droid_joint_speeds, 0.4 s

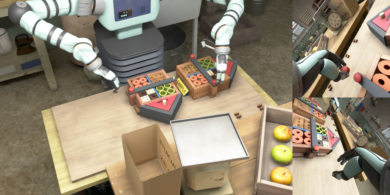R joints 98 90 -102 123 94 -37 27, 456 -240 179, 0 0 -100, 77 64 0, 30, tips 13 18 105, 20 61 106, 5 60 105. L joints 65 66 -58 103 80 -65 52, 563 216 143, 1 0 -100, -93 36 -1, 15, tips 13 -24 104, 20 -52 106, 5 -52 105. Torso joints 248. Base. Camera 1480 -457 1107, -68 25 -69, 38 93 -4

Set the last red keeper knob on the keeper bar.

[0.00, 0.00, 0.00, 0.00, 0.00, 0.00, 0.00, 0.63, 0.000, 0.000, 0.000, 0.000, 0.000, 0.000, 0.000, 0.000, 0.000, 0.07, -0.17, -0.13, 0.68, -0.31, -0.53, 1.02, 0.99, 0.000, 0.000, 0.000, 0.000, 0.000, 0.000, 0.000, 0.000, 0.000, 0.000, 0.000, 0.000, 0.000]
